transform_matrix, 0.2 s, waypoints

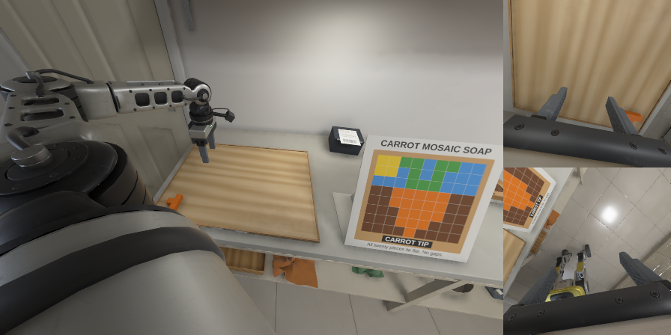R 366 -255 393, 0 0 -100, 0 -100 0, 110. L 318 543 113, 0 1 -100, -75 -67 -1, 70. Base. Head 49 42. Camera 96 63 499, 49 56 -67, 75 -66 0
right matrix: 1.000 -0.001 0.000 0.366 -0.001 -1.000 0.000 -0.255 0.000 0.000 -1.000 0.393; gripper: 0.110
left matrix: 0.666 -0.746 0.004 0.318 -0.746 -0.666 0.007 0.543 -0.003 -0.008 -1.000 0.113; gripper: 0.070
base: 0.000 0.000 0.000
head: 0.850 0.734

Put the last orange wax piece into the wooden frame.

right matrix: 1.000 0.000 0.000 0.366 0.000 -1.000 0.000 -0.255 0.000 0.000 -1.000 0.393
left matrix: 0.667 -0.745 0.003 0.273 -0.745 -0.667 0.007 0.531 -0.003 -0.007 -1.000 0.103
head: 0.849 0.734
